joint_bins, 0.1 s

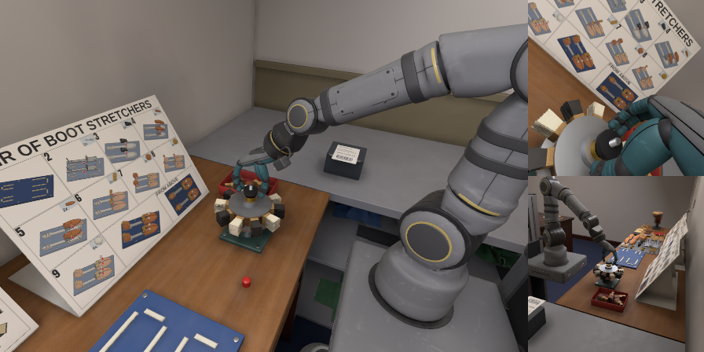R joints 28 -14 16 135 19 23 -19, 415 -41 129, -1 2 -100, 99 -11 -1, 42, tips 13 12 105, 20 66 105, 5 67 106. Torso joints 472. Base. Camera 209 430 486, 30 -80 -53, -92 -38 6

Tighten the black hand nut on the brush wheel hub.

119 137 111 120 149 148 75 135 128 128 128 128 128 128 128 128 128 128 128 128 128
